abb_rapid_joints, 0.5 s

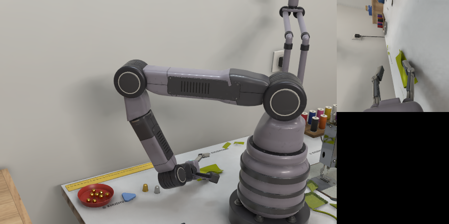R joints -3 83 125 -76 66 97, 188 -168 801, -34 -91 -26, -26 35 -90, 48. Camera 52 919 1400, 22 -91 -36, -97 -24 2
MoveAbsJ [-2.7,83.0,124.7,-76.5,66.2,96.8], vmax, fine, tool0;
g_MoveTo 48.1;

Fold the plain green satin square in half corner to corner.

MoveAbsJ [-6.8,73.5,128.7,-69.3,58.2,78.5], vmax, fine, tool0;
g_MoveTo 69.8;
